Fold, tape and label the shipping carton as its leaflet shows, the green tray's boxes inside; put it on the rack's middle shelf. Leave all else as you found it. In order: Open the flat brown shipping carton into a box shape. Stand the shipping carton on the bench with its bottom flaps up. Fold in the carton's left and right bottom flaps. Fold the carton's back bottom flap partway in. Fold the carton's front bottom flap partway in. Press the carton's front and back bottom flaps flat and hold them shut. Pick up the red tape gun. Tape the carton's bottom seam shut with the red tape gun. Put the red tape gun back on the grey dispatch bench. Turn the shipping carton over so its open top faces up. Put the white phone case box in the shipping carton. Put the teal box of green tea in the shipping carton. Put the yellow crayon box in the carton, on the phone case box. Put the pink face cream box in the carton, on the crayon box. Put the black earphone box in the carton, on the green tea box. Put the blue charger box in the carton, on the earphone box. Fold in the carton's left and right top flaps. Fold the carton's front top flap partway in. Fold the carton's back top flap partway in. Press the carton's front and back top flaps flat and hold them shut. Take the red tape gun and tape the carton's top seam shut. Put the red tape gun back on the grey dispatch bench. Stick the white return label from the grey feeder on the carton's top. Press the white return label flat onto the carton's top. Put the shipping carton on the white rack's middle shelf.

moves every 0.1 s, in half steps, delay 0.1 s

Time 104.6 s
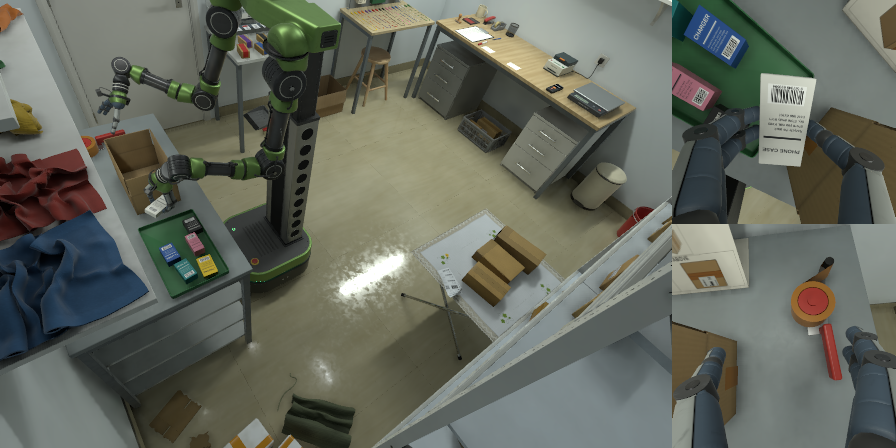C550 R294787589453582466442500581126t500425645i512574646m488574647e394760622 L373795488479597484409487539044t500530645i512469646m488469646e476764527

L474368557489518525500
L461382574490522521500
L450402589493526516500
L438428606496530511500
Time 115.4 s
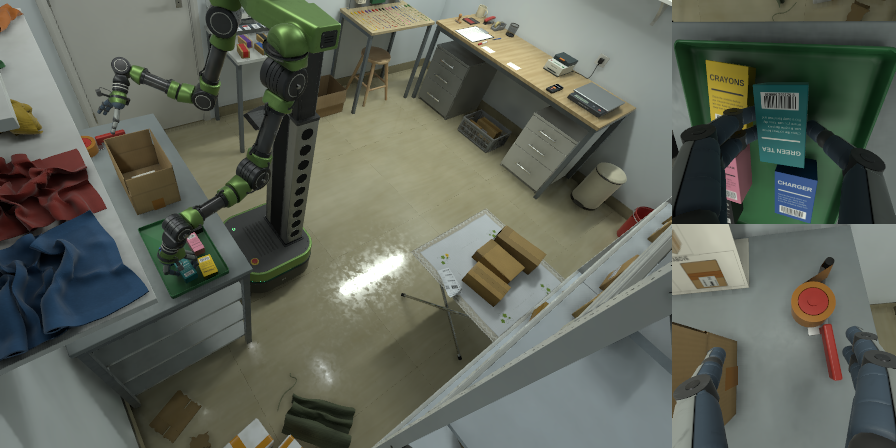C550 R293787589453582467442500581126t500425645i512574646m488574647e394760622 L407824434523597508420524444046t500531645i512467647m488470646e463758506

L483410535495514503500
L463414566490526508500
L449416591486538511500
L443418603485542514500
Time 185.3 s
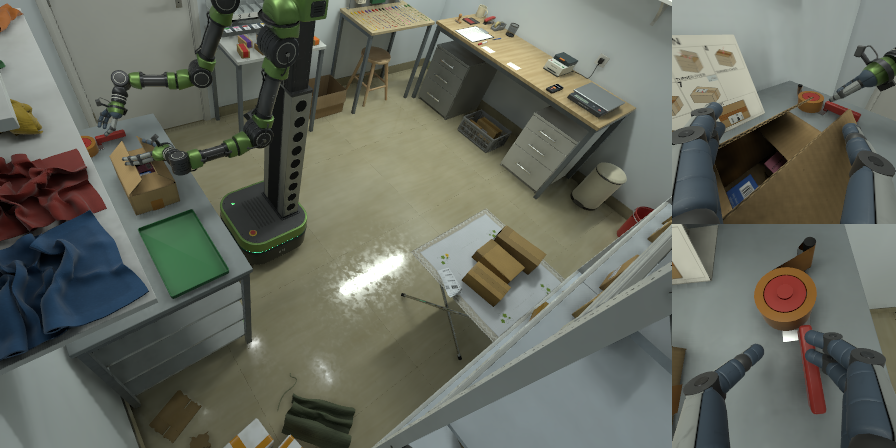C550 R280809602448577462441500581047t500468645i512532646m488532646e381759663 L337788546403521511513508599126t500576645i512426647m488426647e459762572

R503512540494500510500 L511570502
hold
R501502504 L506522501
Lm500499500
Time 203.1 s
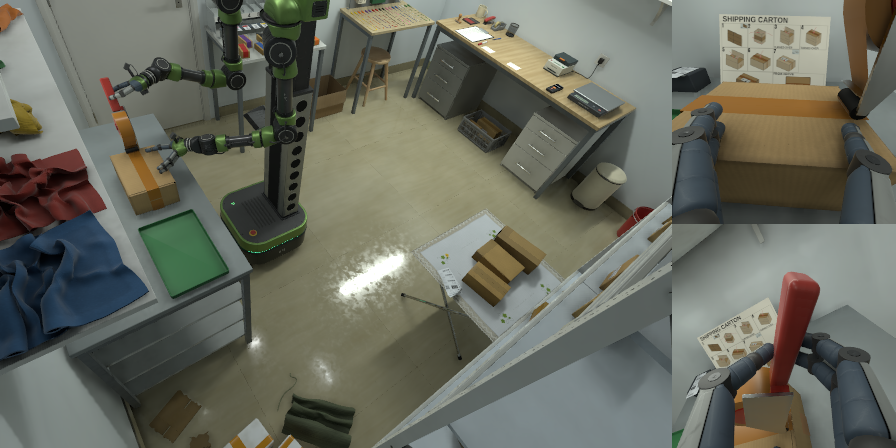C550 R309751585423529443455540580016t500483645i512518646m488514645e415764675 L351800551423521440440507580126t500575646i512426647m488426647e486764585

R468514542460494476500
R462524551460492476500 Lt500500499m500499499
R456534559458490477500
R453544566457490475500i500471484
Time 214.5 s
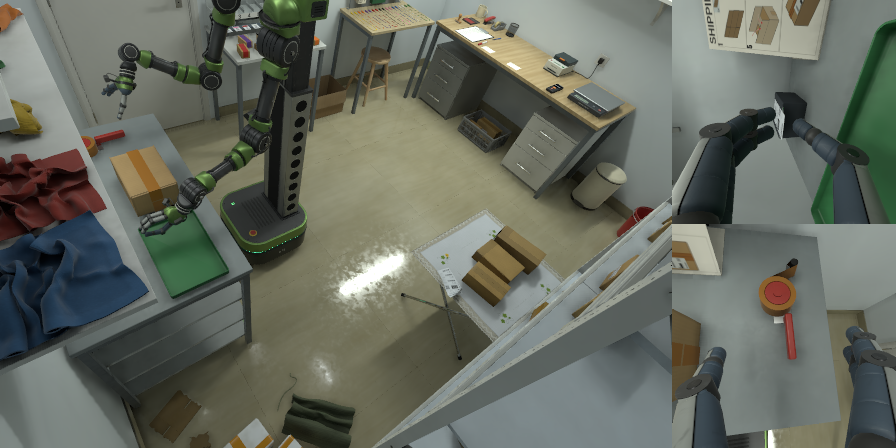C550 R295778608446581477441482578126t500425646i512575647m488574647e390761664 L369804459422526442521597516019t500519646i512483646m488482647e458759558

B501501500
B505509499
B513522499
B521535498
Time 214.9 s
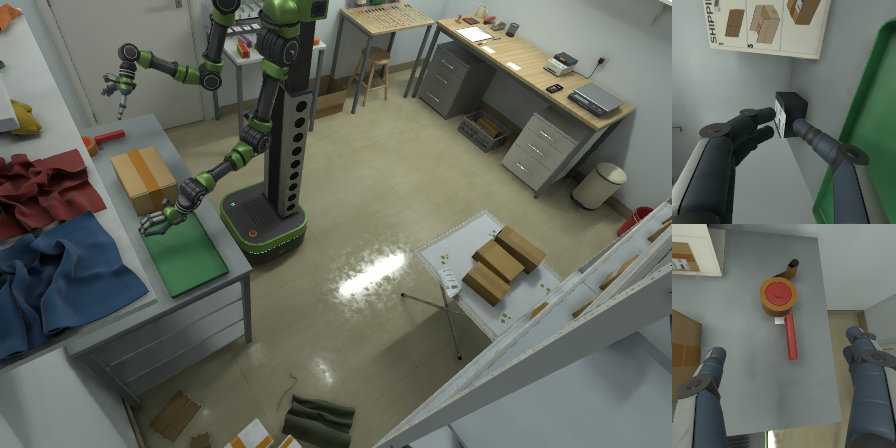C550 R295778607446581477441483579126t500425646i512575647m488574647e390761663 L369803458422526442521597515019t500519646i512483646m488482647e458759557

B526544498
B527547498
B525543499
R504498507 B519532499
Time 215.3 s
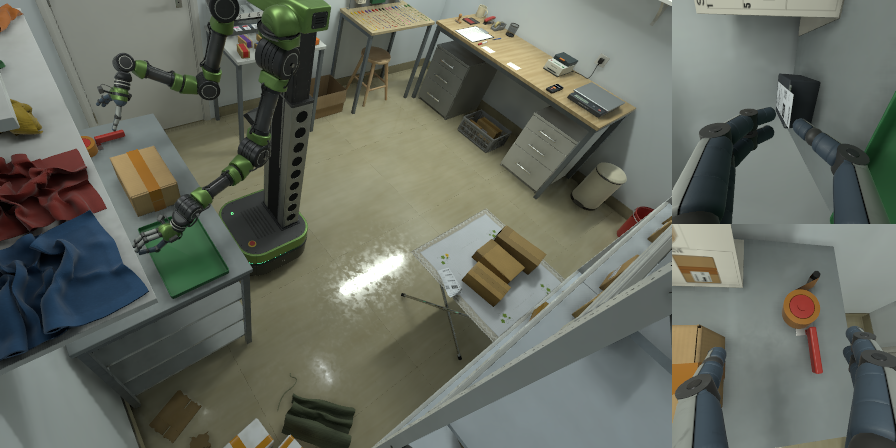C550 R297778585446581478441482579126t500425646i512575647m488574647e391761644 L370805436422526443521597516019t500519646i512483646m488482647e459759538

B510517499
L500488516
hold
hold
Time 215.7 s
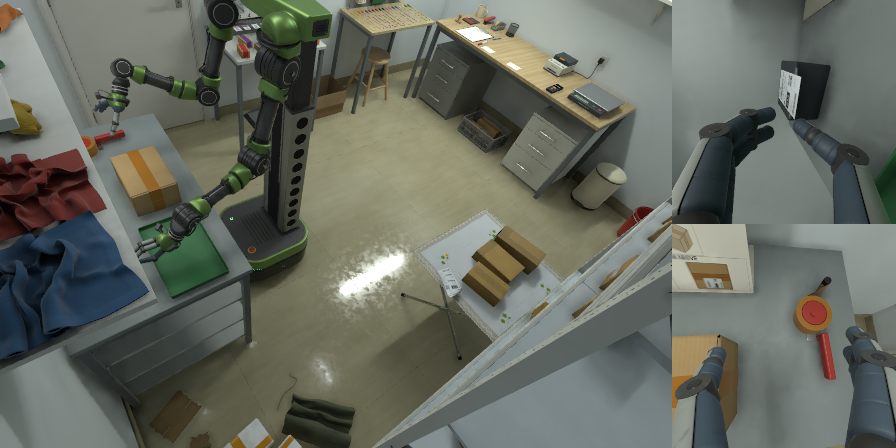C550 R297778579445581478441482579126t500425646i512575647m488574647e393761634 L370804429422526443521597516019t500519646i512483646m488482647e461760528

hold
R502500489500500500500
hold
hold
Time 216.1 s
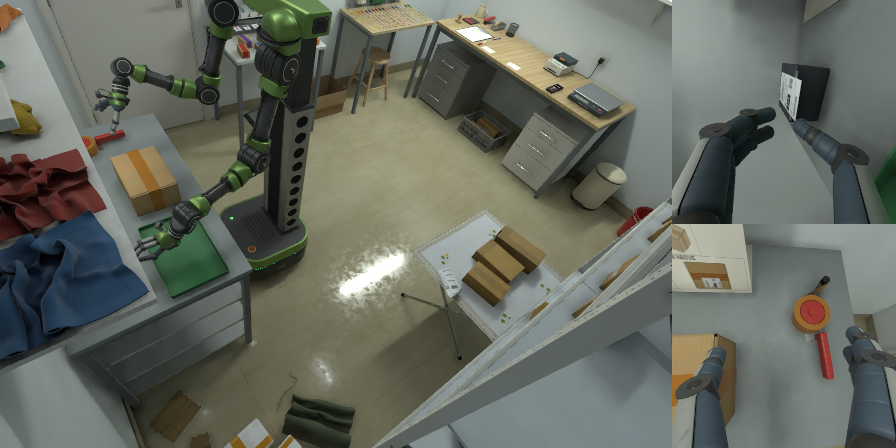C550 R297778579446581477441482579126t500425646i512575647m488574647e393761635 L370804430422526443521597516019t500519646i512483646m488482647e460759528

hold
hold
R501498504
hold
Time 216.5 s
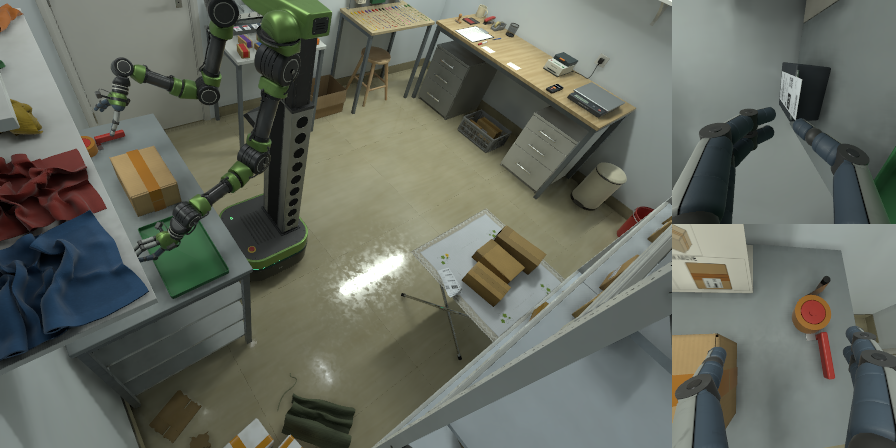C550 R297778579446581477441483579126t500425646i512575647m488574647e393761635 L370804430422526443521597515019t500519646i512483646m488482647e460759528

hold
hold
L482524484
L460546468
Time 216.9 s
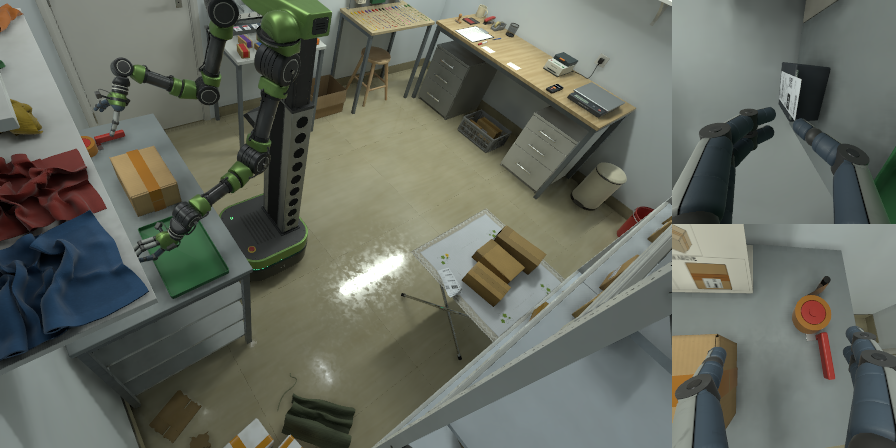C550 R297778579446581477441483579126t500425646i512575647m488574647e393761635 L370804429422526443521597516019t500519646i512483646m488482647e460759528

L438560450
L426556443
L433538449
L446520461
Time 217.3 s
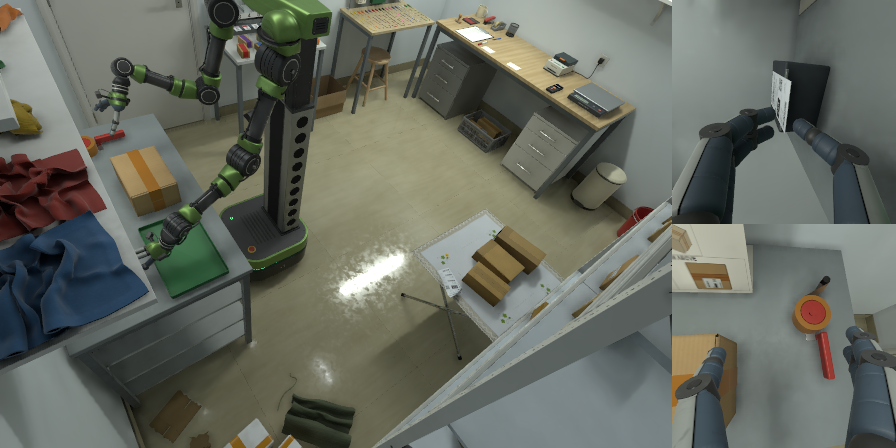C550 R297778579446581477441483579126t500425646i512575647m488574647e393761635 L361813422422525443520597515019t500519646i512483646m488482647e452754518

L468508476
hold
hold
Lt500495500i500504500m500504500
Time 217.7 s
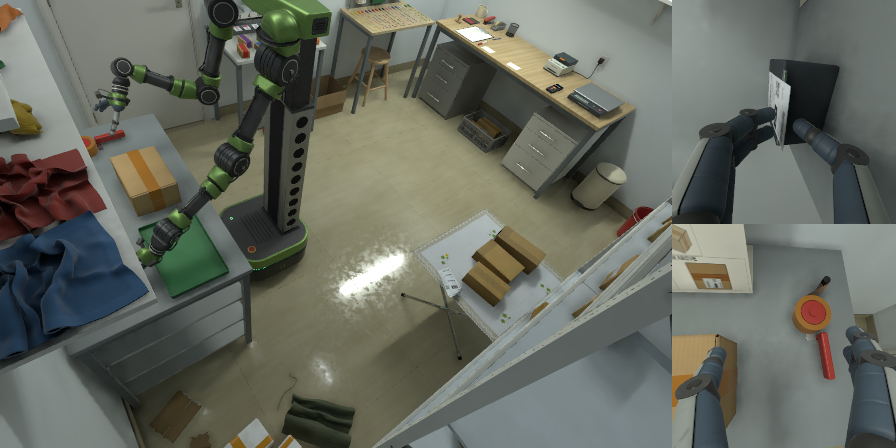C550 R297778579446581477441483579126t500425646i512575647m488574647e393761635 L355815418422525443520597515019t500519646i512483646m488482647e443746508

Lt500494500m500505500
Lt500494500i500505500m500505500
Lt500494500i500505500m500505500
Lt500494500i500505500m500505500
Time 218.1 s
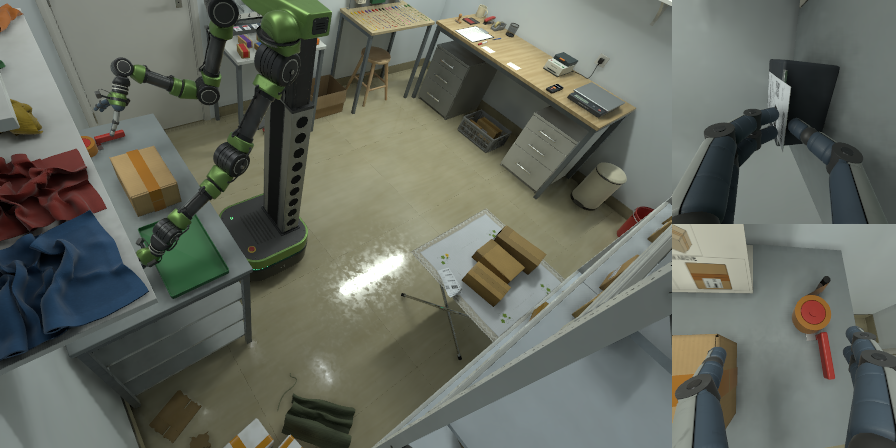C550 R297778579446581477441483579126t500425646i512575647m488574647e393761635 L355815418422526443521597516009t500513646i512487646m488487647e443745508

Lt500494500i500505500m500505500
Lt500495500i500505500m500505500
Li500505500m500506500
Lt500493497i500505498m500505498
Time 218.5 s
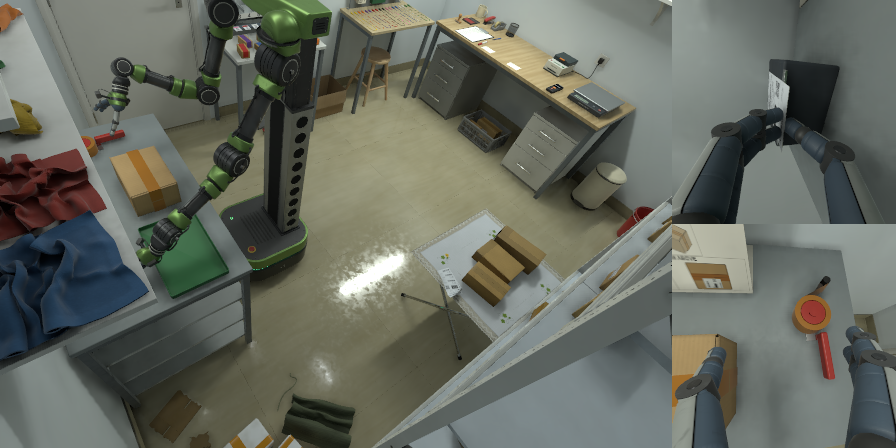C550 R297778579446581477441483579126t500425646i512575647m488574647e393761635 L355815418422526443521597516000t500508646i512491647m488491647e443745508

Lt500480488i500514492m500515492
Lt500469479i500523487m500523486
Lt500468476i500525485m500526484
Lt500469478i500525486
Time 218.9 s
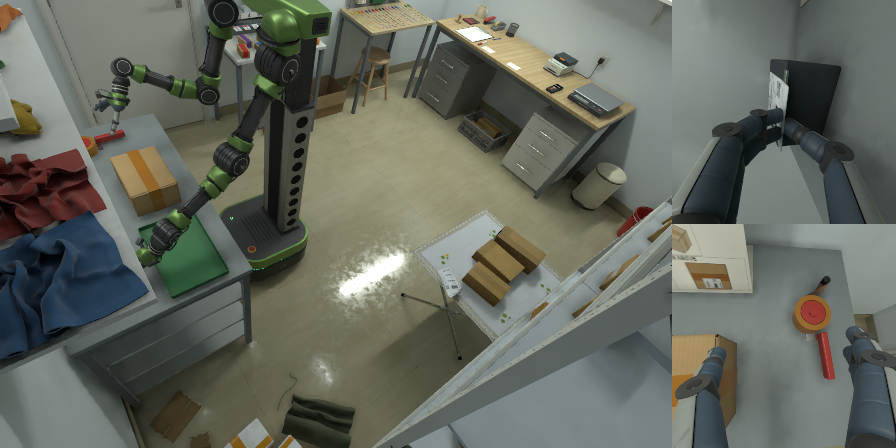C550 R297778579446581477441483579126t500425646i512575647m488574647e393761635 L355815417422526443520597515000t500505645i512493646m488493646e443745508

Lt500470479
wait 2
L503470505
L508440506498502500500
R504500499 L520404518491508504500
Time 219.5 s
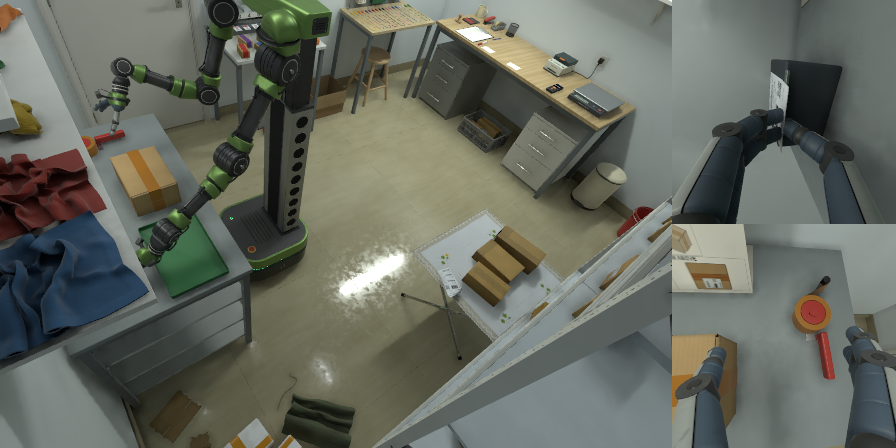C550 R297778579446581477441483579126t500425646i512575647m488574647e393761635 L355814417422525443520597515000t500504644i512493646m488493646e443745508

R507502496 L537386537483516508500
R510506492 L537384565480526511500t500475483i500525486m500523487
R512506489 L529396594481536508500t500479485i500531482m500504500
R512508489 L513418620485542505500i500531481m500495505
